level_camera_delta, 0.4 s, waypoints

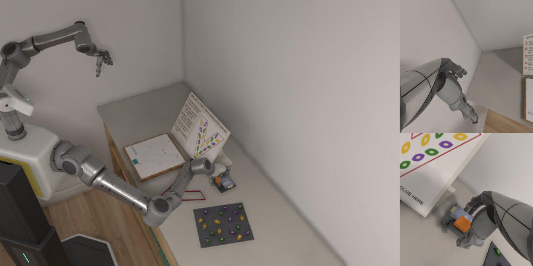R 116 1486 1245, 7 100 4, 81 -8 58, 73, tips 11 6 134, 25 95 135, 7 95 135, -11 43 71. L -490 1054 1631, 0 100 0, -29 0 -96, 104, tips 9 10 133, 25 -112 135, 6 -113 135, -11 -113 131. Base. Camera 1547, 1 68 73, 100 -1 0

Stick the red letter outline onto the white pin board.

R498459499500498500501t500500500i500500500m500500500r500500500 L500500500500500500500 B500500500
